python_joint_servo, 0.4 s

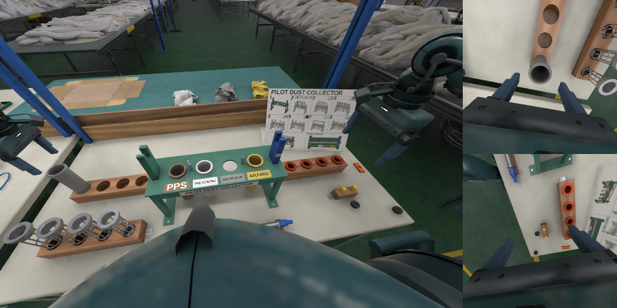R joints 89 89 -75 118 -83 102 -60, 338 -408 329, -1 0 -100, 100 0 -1, 110. L joints 97 58 -111 54 -78 81 -96, 521 534 230, 0 0 -100, -100 0 0, 78. Torso joints 432. Base. Head -10 48. Camera 107 -13 618, 66 -11 -75, -17 -99 0
right.servo_j([1.550, 1.549, -1.309, 2.062, -1.450, 1.787, -1.043])
right.gripper.move(0.110)
left.servo_j([1.700, 1.016, -1.935, 0.936, -1.361, 1.409, -1.684])
left.gripper.move(0.078)
torso.move(0.432)
base.move(0.000, 0.000, 0.000)
head.move(-0.167, 0.842)

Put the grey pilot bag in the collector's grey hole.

right.servo_j([1.554, 1.547, -1.304, 2.059, -1.445, 1.796, -1.042])
left.servo_j([1.674, 0.998, -2.011, 0.919, -1.304, 1.328, -1.697])
torso.move(0.429)
